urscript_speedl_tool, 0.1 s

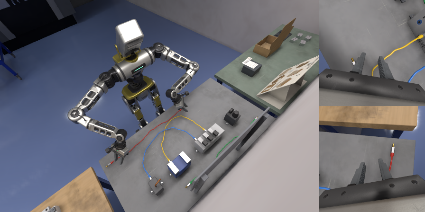R -392 985 285, -29 82 -49, -86 0 51, 35. L 89 985 669, 51 86 -4, -4 -2 -100, 35. Base. Camera 1067, -10 81 58, 99 12 0

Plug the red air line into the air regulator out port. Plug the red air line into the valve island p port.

speedl(in_tool([0.066, 0.160, 0.069, -0.38, -0.01, 0.59]), a=5) # right
rq_move(174) # right
speedl(in_tool([-0.068, -0.095, -0.023, 0.23, -0.07, -0.40]), a=5) # left
rq_move(174) # left
set_base([0.000, 0.000, 0.00])
